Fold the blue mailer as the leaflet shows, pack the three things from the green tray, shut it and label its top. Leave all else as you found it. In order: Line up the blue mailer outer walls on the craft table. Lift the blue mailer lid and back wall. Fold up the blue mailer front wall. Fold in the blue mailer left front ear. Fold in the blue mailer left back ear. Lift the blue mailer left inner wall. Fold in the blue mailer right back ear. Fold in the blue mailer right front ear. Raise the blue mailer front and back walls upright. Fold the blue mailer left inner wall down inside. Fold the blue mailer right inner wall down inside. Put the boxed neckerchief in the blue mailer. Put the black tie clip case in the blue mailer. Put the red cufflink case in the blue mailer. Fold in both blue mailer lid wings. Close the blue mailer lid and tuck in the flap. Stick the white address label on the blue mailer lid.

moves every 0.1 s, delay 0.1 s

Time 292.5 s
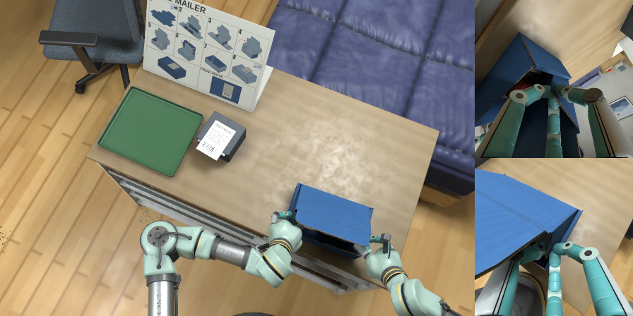C570 R583799292485574565591536480001t500487645i506503643m495505643e647760211 L532799310530569565415488551002t500512645i506494645m494496643e446763285

Lt500503500i503499499m497499499
Lt500507501i508497501m493496501
Li511496501m492495502
Lt500505501i509497502m492495503
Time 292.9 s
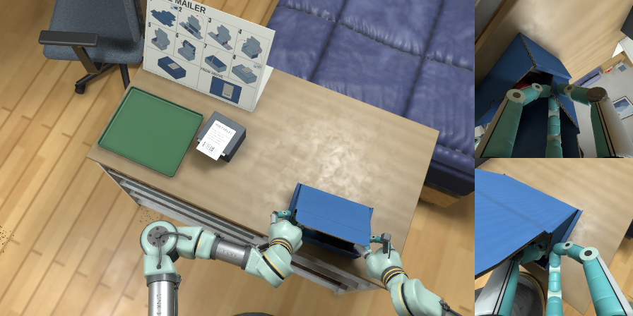C570 R583799292485574565591536480001t500487645i506503643m495505643e647760211 L532799310530569565415489551010t500516645i509492644m490495643e446763285

Lt500503501
Lm496498502
L497499495
L495499487
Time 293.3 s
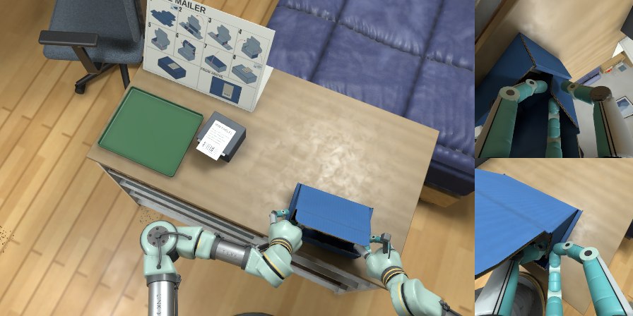C570 R583799292485574565591536480001t500487645i506503643m495505643e647760211 L532799310530570565415489551025t500521646i518490646m483490646e446763285

L490499481497502498500
L486498479491504495500
L483497481485506492500
L482497482482507490500
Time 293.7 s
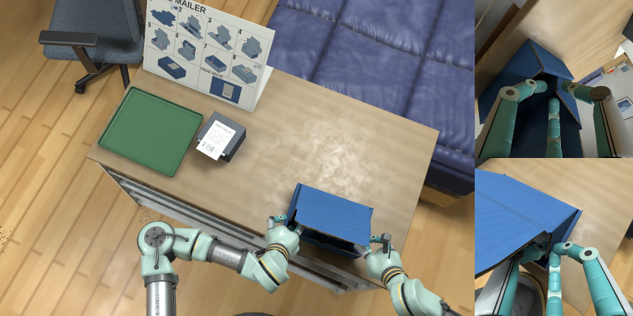C570 R583799292485574565591536480001t500487645i506503643m495505643e647760211 L530799305532571562416492553027t500521646i518490646m481489647e443763285

L492491479487506492500t500502500i502499501m499499500
L510481474499505497500
L528471470509504501500t500502500i502499500m498499500
L539465470515503504500
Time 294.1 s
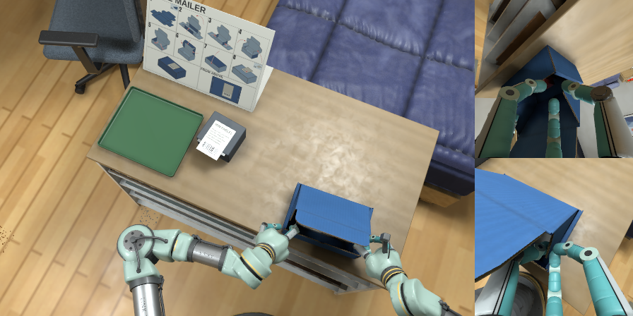C570 R582799292485574565591536480001t500488645i506504643m495505643e647760211 L527797298543576549420508559029t500523646i519489647m481489647e434762283

L541461473517502504500t500502500i502499500m498499500
L539458476518502505500
Ri487493492 L534458480519502505500t500502500i502499500m498499500
L527459485520502506500e556454496
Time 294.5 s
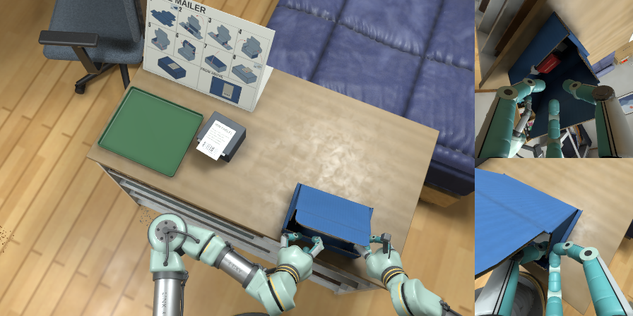C570 R583799292485574565591536480001t500487645i506503643m495505643e647760211 L540785289541568561422493562033t500525646i521488646m479488647e456749288

L520462491520502506500t500502500i502499500m498499500
L512466497520501506500
L508473503520501506500t500502500i502499500m498499500
L508480507520501506500
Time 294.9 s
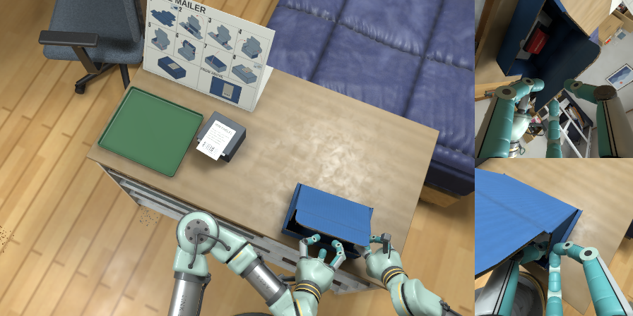C570 R583800292485574565591536480001t500487645i506503643m495505643e647760211 L549771286538555574424473559037t500527646i523487647m477487647e472733286

L508488507517501506500
hold
L502497502
hold
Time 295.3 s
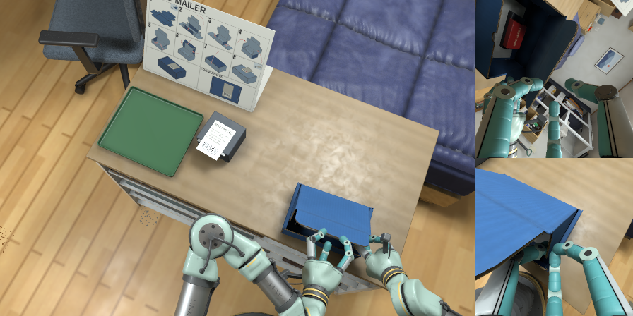C570 R583800292485574565591536480001t500487645i506503643m495505643e647760211 L551766289536541584427456553040t500528646i524486647m476486647e479727284

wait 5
L498499499
hold
hold
hold
L501506504499499500500t500496500i497502500m504502500
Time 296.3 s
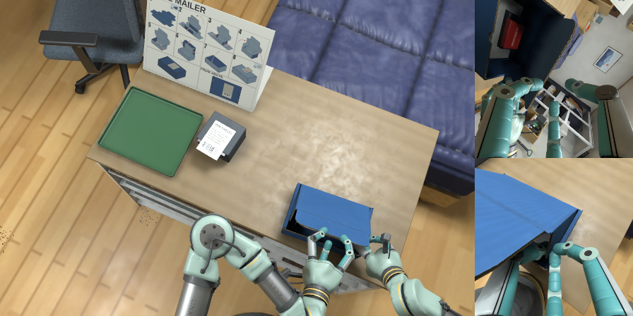C570 R583800292485574565591536480001t500487645i506503643m495505643e647760211 L551766289536541584427456553040t500528646i524486647m476486647e479727284

L503513510t500496499i495503498m505503498
L505519515498499501500t500497500i498501500m503502500
L505519516498500501500t500496499i495503498m506503498
L504512511498500501500t500491497i489506496m511506495
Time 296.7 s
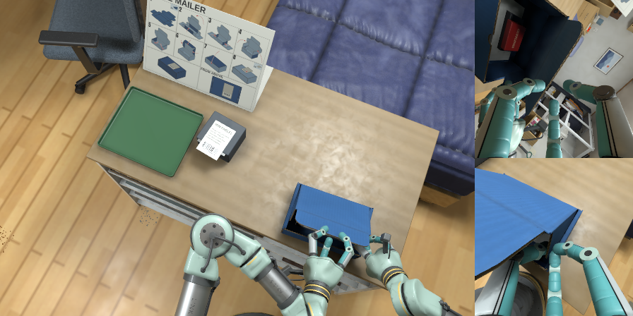C570 R583800292485574565591536480001t500487645i506503643m495505643e647760211 L553770292535542584427456552032t500524646i521488646m479488646e478732285

Lt500499500i498501500m502501500
Lt500503501i504498502m495497502
L499499499t500501502i502499503m498499503
Lt500498501i499501501m501501501
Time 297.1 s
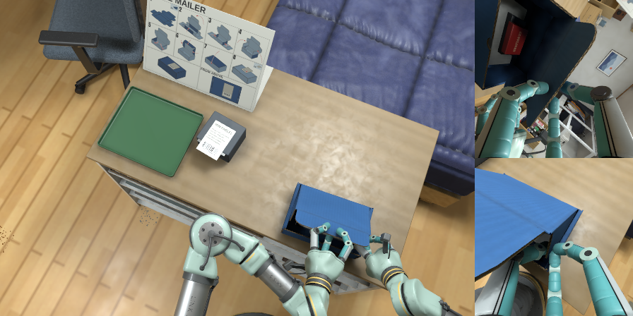C570 R583800292485574565591536480001t500487645i506503643m495505643e647760211 L554773295534544583427456553027t500522646i518490646m482490646e477736286

Lt500496501i497502501
Lt500496500i496502500m504502500
Lt500495500i496502500m504502500
Lt500495500i495502500
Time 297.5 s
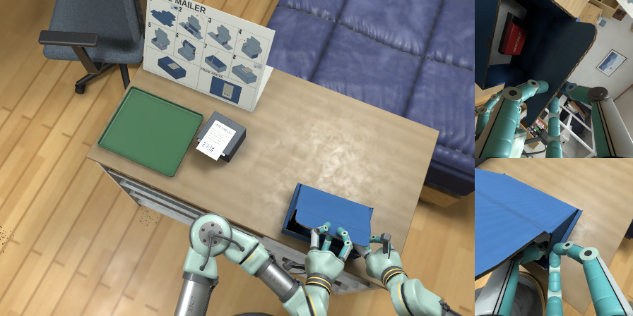C570 R583800292485574565591536480001t500487645i506503643m495505643e647760211 L554773295534544583427457553020t500518647i516491647m485491646e477736286

Lt500495500i496502500m504502500
Lt500495500i500500499m504502500
Lt500495500i501500499m504502500
Lt500495500m504503500
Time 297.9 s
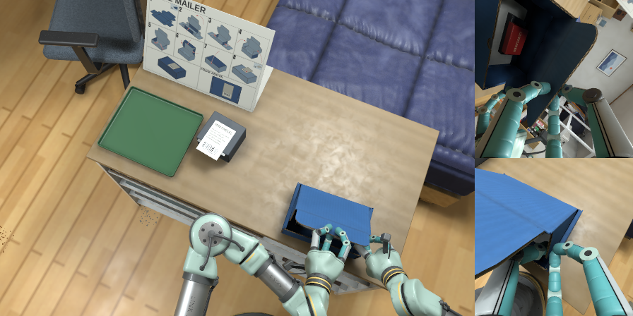C570 R583799292485574565591536480001t500487645i506503643m495505643e647760211 L554773295534544583427457553010t500512647i513493647m489493646e477736286

Lt500495500m504503500
Lt500495500m504503500
Lt500499499m501501499
Lt500493496i492504497m508505495
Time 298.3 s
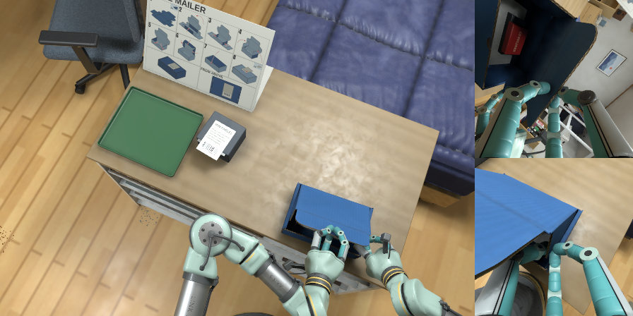C570 R583800292485574565591536480001t500487645i506503643m495505643e647760211 L554773295534544583427457553005t500507647i514492646m493495647e477736286

Lt500490494i488507494m512507492
hold
Lt500490495i488507494m513508492
Lt500489494i488507493
hold
Li488507493m513509491
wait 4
L499497498
Le499506501
hold
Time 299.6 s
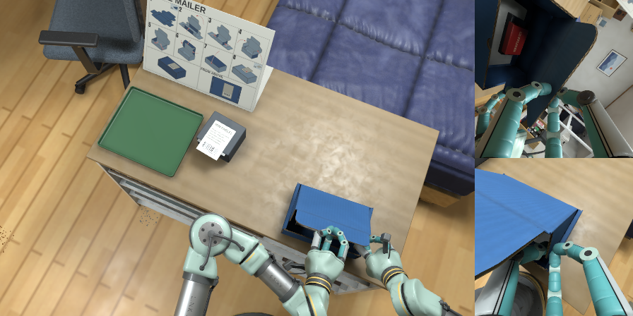C570 R583799292485574565591536480001t500487645i506503643m495505643e647760211 L554773295534544583427457553001t500505646i511494646m494496646e477736286

hold
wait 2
Rt500506497i493496496m505496496
Rt500500501i499500500m501500500
Rt500498500i501501500m499501500
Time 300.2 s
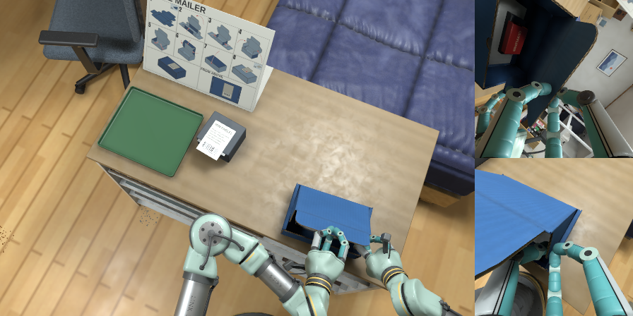C570 R583799292485574565591536480001t500487645i506503643m495505643e647760211 L554773295534544583427457553001t500505646i511494646m494496646e477738286

Rt500497499i502502500m498501500
Rt500496499i503502500m497502500
Rt500495500i507504501m492504501
R498498499t500495501i508505502m488504503
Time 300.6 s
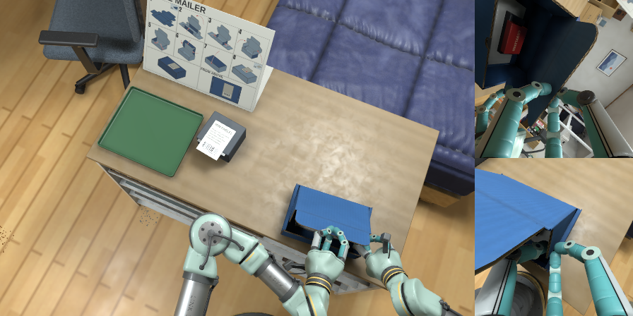C570 R583800292485575565591536480009t500483645i510505644m493507643e647760211 L554773295534544583427457553001t500505646i511494645m494496646e477737286

Ri507504502
Rt500498501i505503502
hold
R498498495m499501501
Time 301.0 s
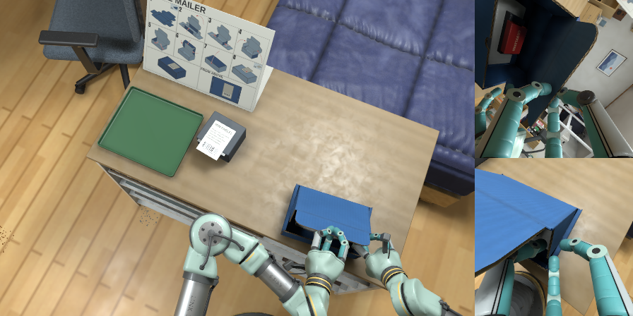C570 R583800292485574565591536480025t500479646i518510646m482510646e647760211 L554773295534544583427457553001t500505646i511494645m494496646e477737286

R495498487t500499500i501501500
R494498479498499502500
R496498476494497506500
R499497475491494510500
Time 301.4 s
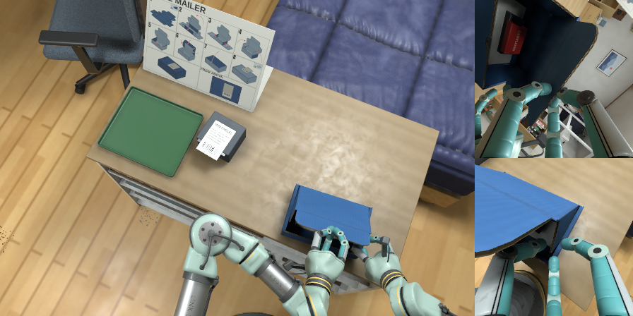C570 R581800288483575564591537480027t500478647i519511646m481511647e648759209 L554773295534544583427457553001t500505646i511494645m494496646e477737286

R501497475489493512500
R507493484488497513500t500501500
R518487499488504513500
R526482514487511512500
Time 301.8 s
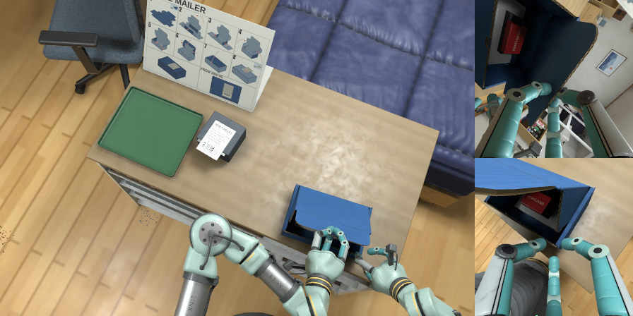C570 R582799281471579554587545480027t500478646i519511646m481511647e651757202 L554773295534544583427456553001t500505646i511494645m494496646e477737286

R529479525487514512500e499489509
R526480531487516511500i499500500m501499500e495490520
R522482535487516511500
R516485536486517510500
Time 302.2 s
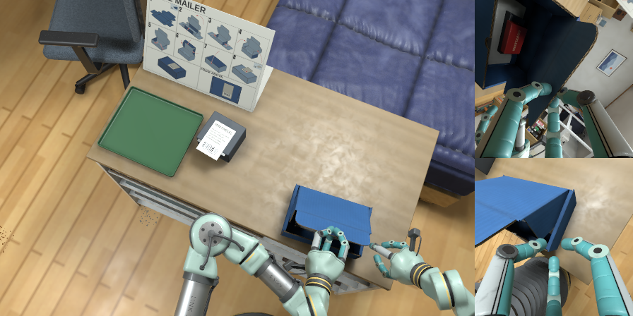C570 R591794287466582546576553461027t500479646i519511646m481511647e651754203 L554773295534544583427457553000t500505646i511494645m494496646e477738286

R511488538486517509500
R505491539486517509500
R500495539486517509500
R495498539487517508500
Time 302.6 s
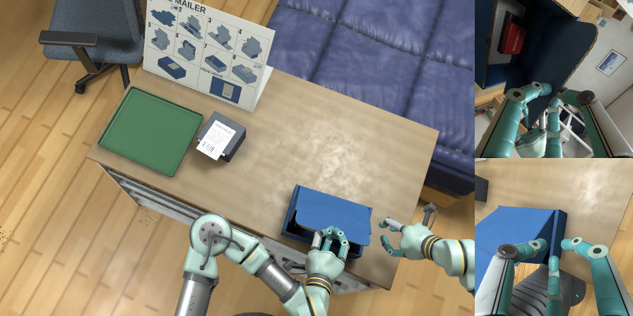C570 R596790300465585539559552439026t500479646i518511646m482510647e646752215 L554773295534544583427457553000t500505646i511494645m494496646e477737286

R491500539487517508500
R487504540486517507500
R483507540486518507500
R479510539486518507500
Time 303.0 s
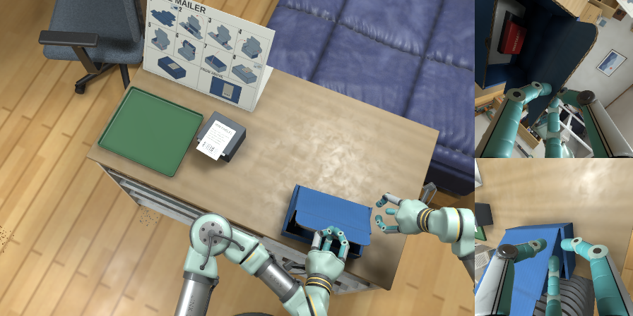C570 R593791316463588531538544419026t500479646i518511646m482510647e635751233 L554773295534544583427456553000t500505646i511494645m494496646e477737286

R475513538486518506500
R471517536486518506500
R467522535486518506500
R465526531486518505500t500502499i498498499m503498499
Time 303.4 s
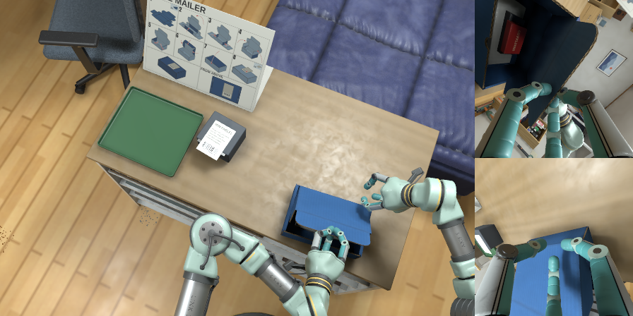C570 R585796329462589523516531406026t500479646i518511646m482510647e621752248 L554773295534544583427457553000t500505646i511494645m494496646e477737286

R463531526486518505500t500505498i493496497m507496497
R465532518487517504500t500501499i498499499m502499499
R470532509488516504500t500499501i502501501m497501501
R477525499491512502500m496502502
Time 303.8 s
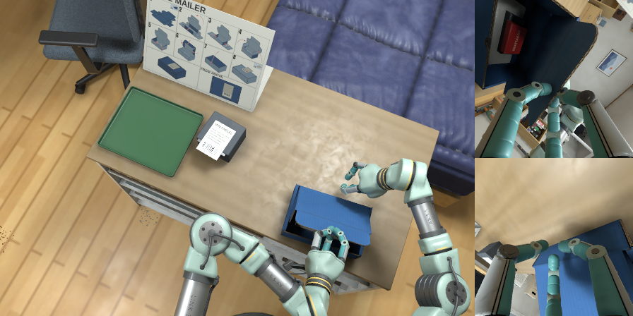C570 R574805337460590517497517402017t500482645i514508645m487508645e607754256 L554773295534544583427457553000t500505646i511494645m494496646e477737286

R485515491495507501500 L499499499
R491505488
hold
hold
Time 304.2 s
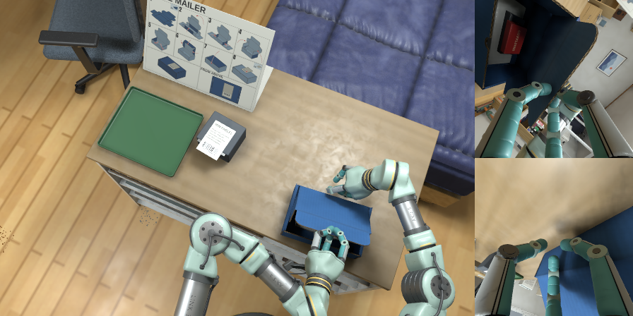C570 R568812336460591514486509401024t500480646i517510646m483510647e604758258 L554773295534544583427457553000t500505646i511494645m494496646e477737286

hold
hold
L496508491499499500500
L494517483498497500500t500488493i487508492m515510490
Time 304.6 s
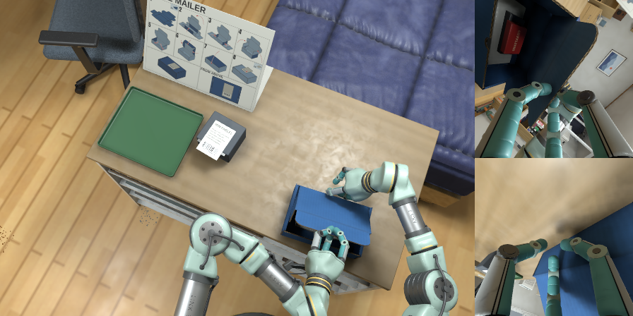C570 R568812335460591514486509401024t500480646i517510646m483509647e605758257 L554773295534544583427457553000t500505646i511494645m494496646e477737286

Rm500501500 L493525479496497501500t500489494i488507493m514509491
L493527480m513509492
L494528482
L494528484501500500500t500488493i487507492m515510490
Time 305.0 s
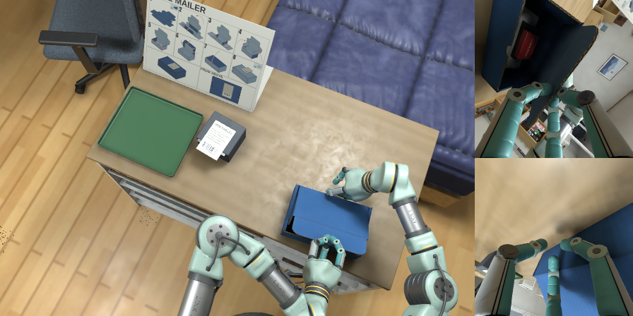C570 R568812335460591514486509401024t500480647i517510646m483510647e605758257 L552780289532547582426458553000t500505646i510494645m494496646e481739285

L496523489504500499500t500487493i485509491m517511489
L497515494507500498500t500485492i483510490m518512487
L500500502512500496500
L502487509516500494500i483510489
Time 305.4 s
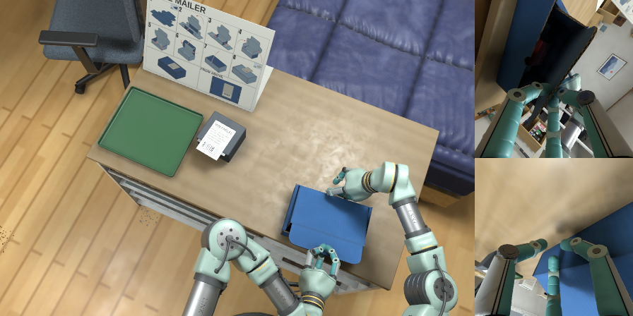C570 R568812335460591514486509401024t500480647i517510646m483509647e605758257 L551788285532544584426457551000t500505646i510494646m495496646e485743284

L504481515520500493500
L505482517522500492500t500486491
Rm499505501 L505488517523500492500i484509489
Rm498507501 L504496517523500492500
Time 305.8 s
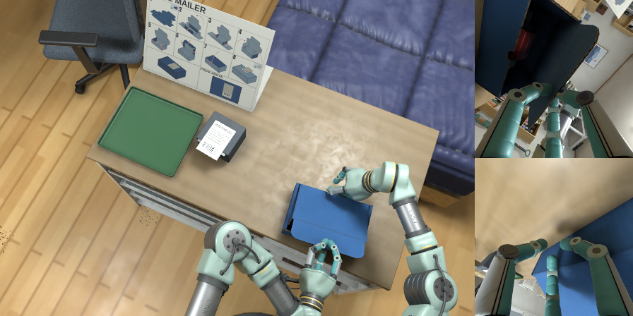C570 R568812335460591514486509401022t500480647i518508646m484505646e605758257 L553783290536520591422452541000t500505646i509495645m494496646e487747283

Ri499503501 L504508518523500492500e500533497
Rm497509502 L504518518523500492500i485508491e500539495
Rm496510503 L504525519523499492500e502540493
Ri498506500m496511503 L504525518522500493500t500488494i488506494m514508491e503534492
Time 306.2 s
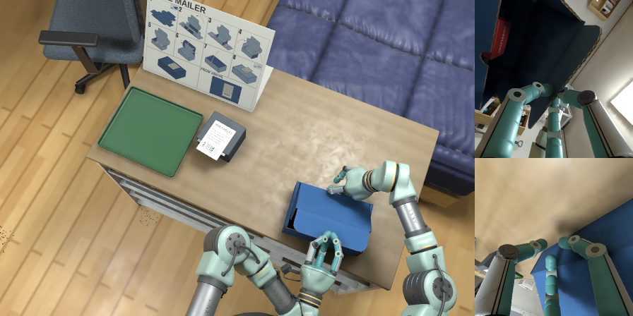C570 R568812335460591514486510401022t500480647i519506647m484504645e604758257 L554783294536496593419450530000t500505646i509495644m494497646e486757282

Ri498505500m497511503 L502518510515500496500t500496498i494503497m505503497e502526493
Rm497512502 L499510502505500499500t500501500i497501498m500499500e497515497
Rm497512502 L497501497494500502500t500502500i497501497m499499500e493504501
L496496495485499504500t500499500i495502497m501500500
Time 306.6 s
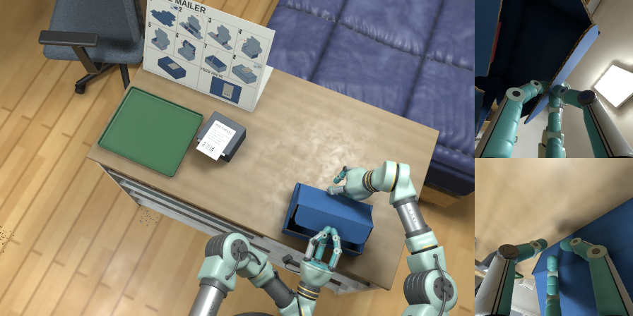C570 R569812335460591514486509401023t500480647i517511647m483508646e605758257 L555789297536475590416450519004t500507646i514493647m493497647e487767280

Ri500501500 L496492496480499506500t500501500i496501497m500500499e488488507
Ri501499500m498511502 L496491496478500507500t500504500i498500497m497498500e486486508
Ri501498500 L496491496478500508500t500513500i504496498m491495500e488483508
L497491496478500508500t500511501i501497498m495497500
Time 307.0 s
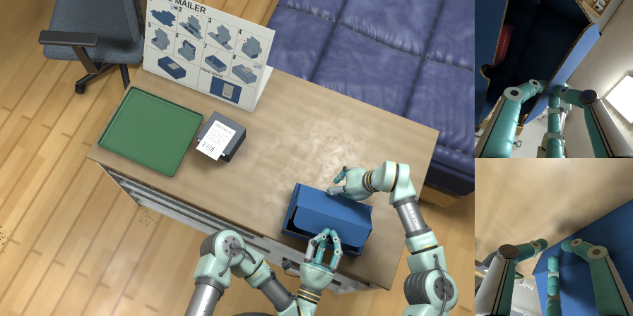C570 R568812335460591514486509401025t500480647i517512647m482510647e605758257 L554788296536498593419450530008t500508645i516492646m491495646e481765282

Ri501498500 L497490496479500507500t500517501i508493499m490494500
Ri500499500 L498489496479500507500t500513500i506496501m492493500
Rm498507501 L498489496479500507500t500509500i505497502m490491501
Rm499504501 L498488496478500508500t500502500i503499501m490491500e495469506
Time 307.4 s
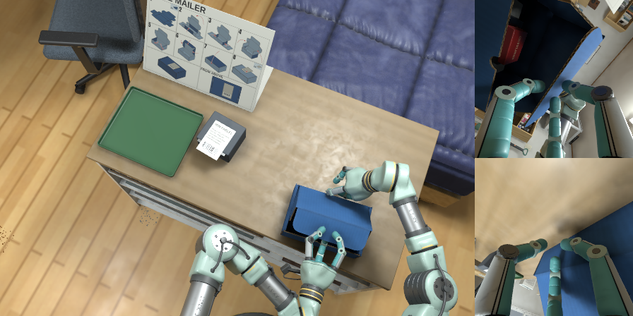C570 R568812335460591514486509401026t500480647i518510647m482515647e605758257 L554786294535524591423452542034t500527646i522487645m480491646e479759284

L498488497478500508500t500499501i500500501m493492501e495468505
Rm500502501 L499488497478499508500t500501500i501500500m497497500
Rm500501500 L499489497478499507500t500501500m501501500
Rm501500500 L499488496478499507500t500504500i503498500m500501500
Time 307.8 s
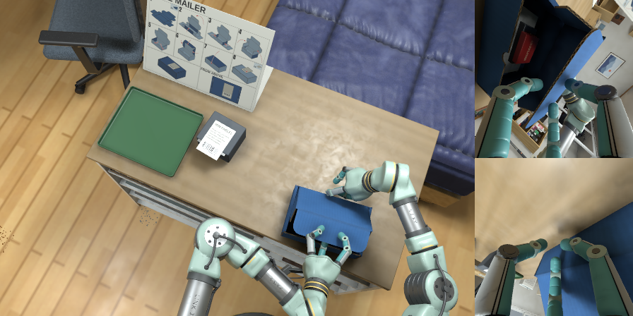C570 R568812335460591514486509401027t500480647i517510647m481515648e605758257 L553784294532547583426457552042t500528647i524486646m473483646e479751285

Rm500499500 L498484496479500507500
Rm501499500 L498479497481500507500t500505500i504498500m497499500
Rm501499499 L498472498483500506500t500503500
Rm501499499 L499467499485500505500t500503500i504498500m497498500
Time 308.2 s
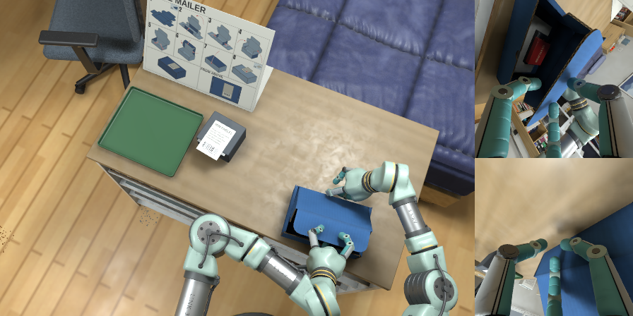C570 R568812335460591514486509401026t500480647i517510647m481513648e605758257 L553780292526568569429465562047t500532647i527484646m473484646e477741286

Rm501499499 L501465505487500504500
L504466511490500503500t500502500m498499500e501484498
Rm501499500 L506471519493500502500e502495499
L507477524495500502500e505501499
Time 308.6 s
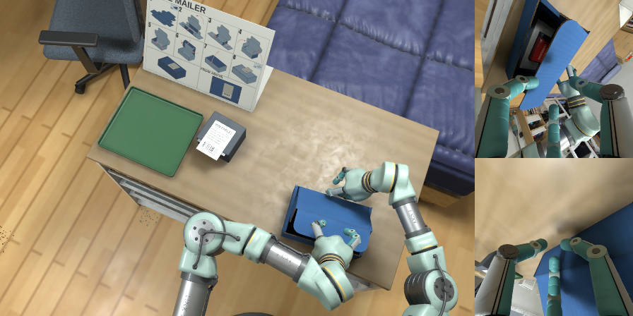C570 R568812335460591514486509401025t500480647i517510647m482511647e605758257 L554769294522580557431472567054t500535647i530482647m470482646e476732285

Rm500499500 L508485530e508507499
L509491531498500501500e510512499
L507496522e506513500
L503498511e506510500
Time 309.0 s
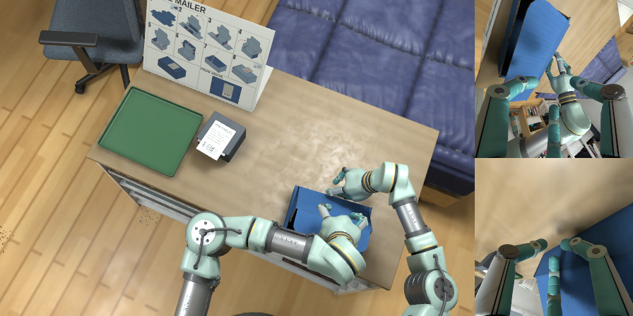C570 R568812335460591514486509401024t500480647i517510647m483510647e605758257 L557764303520583552431474568056t500536647i531482647m469482646e478732285

hold
hold
hold
hold
